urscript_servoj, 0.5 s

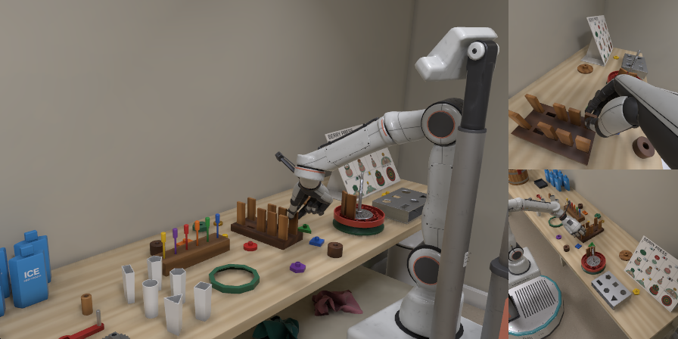R joints -11 -4 126 -71 55 124, 598 -31 99, 47 8 -88, 17 -99 0, 4, tips 22 53 177, 33 79 178, 9 78 178, -14 57 92, -30 55 83. Torso joints 320. Base. Camera -536 1112 734, 73 -62 -29, -64 -77 2
servoj([-0.1982, -0.0651, 2.1994, -1.2421, 0.9553, 2.1605])
rq_move(247)
set_thumb([0.022, 0.053, 0.177])
set_index([0.033, 0.079, 0.178])
set_middle([0.009, 0.078, 0.178])
set_ring([-0.014, 0.057, 0.092])
set_little([-0.030, 0.055, 0.083])
set_torso([0.320])
set_base([0.000, 0.000, 0.0000])

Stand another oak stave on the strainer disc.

servoj([-0.1803, -0.1412, 2.1445, -1.1693, 1.0170, 1.9761])
rq_move(255)
set_thumb([0.023, 0.077, 0.169])
set_index([0.031, 0.069, 0.174])
set_middle([0.008, 0.066, 0.172])
set_ring([-0.014, 0.058, 0.084])
set_little([-0.030, 0.057, 0.076])
